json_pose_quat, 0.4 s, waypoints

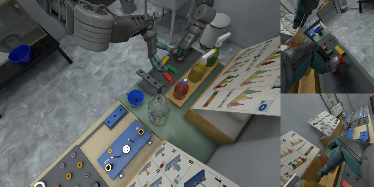R 490 -43 208, 90 22 -37, 24 -97 0, 94, tips 15 -8 124, 21 101 125, 4 102 125, -13 102 121. L 457 136 67, -1 0 -100, 2 100 0, 14, tips 15 -29 125, 24 -58 126, 6 -59 125, -10 -40 66. Base. Camera 693 -392 710, -34 24 -91, 73 68 -9
{"right": {"position": [0.490, -0.043, 0.208], "rotation": [0.066, -0.822, -0.099, -0.556], "gripper": 0.094, "thumb": [0.015, -0.008, 0.124], "index": [0.021, 0.101, 0.125], "middle": [0.004, 0.102, 0.125], "ring": [-0.013, 0.102, 0.121]}, "left": {"position": [0.457, 0.136, 0.067], "rotation": [0.003, -0.008, -1.000, 0.002], "gripper": 0.014, "thumb": [0.015, -0.029, 0.125], "index": [0.024, -0.058, 0.126], "middle": [0.006, -0.059, 0.125], "ring": [-0.010, -0.040, 0.066]}, "base": [0.000, 0.000, 0.000]}

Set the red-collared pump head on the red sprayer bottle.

{"right": {"thumb": [0.015, -0.008, 0.125], "ring": [-0.013, 0.103, 0.121]}, "left": {"position": [0.457, 0.136, 0.086], "gripper": 0.000, "thumb": [0.017, -0.053, 0.117], "index": [0.021, -0.047, 0.122], "middle": [0.006, -0.051, 0.121], "ring": [-0.010, -0.040, 0.063]}}
